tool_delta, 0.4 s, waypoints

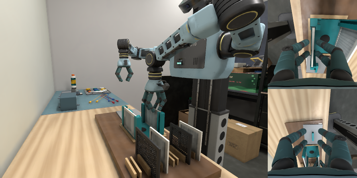R -63 86 889, 1 100 0, 94 -1 34, 30, tips 19 -23 131, 19 23 131, -19 23 131, -19 -23 131. L 94 191 606, 0 100 2, -91 1 -42, 16, tips 19 17 131, 19 -15 131, -19 -15 131, -19 16 131. Base. Camera 1174, 0 17 99, 100 0 0

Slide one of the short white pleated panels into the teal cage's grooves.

R500500500500500500501t500501500i500500500m500500500r500500500 L502500482500500500504t500501501i500497500m500498500r500503500 B500500500
